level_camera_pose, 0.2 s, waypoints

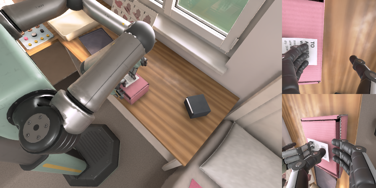R -89 791 483, 38 83 41, -60 56 -58, 14, tips 0 -17 145, 23 15 146, 0 15 147, -23 15 146. L 9 814 633, 10 99 9, 71 -13 69, 100, tips 0 59 145, 23 -56 146, 0 -59 146, -23 -58 146. Base. Camera 1696, 3 87 49, 100 -3 0
R478698371538583541440556442014t500500500i500500500m500500500r500500500 L502704408510599509571487569100t500500500i500500500m500500500r500500500 B500500500

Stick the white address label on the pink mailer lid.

R483697370524587543436547439014 L503704408511599510571485569100i500502500m500500501r500500501
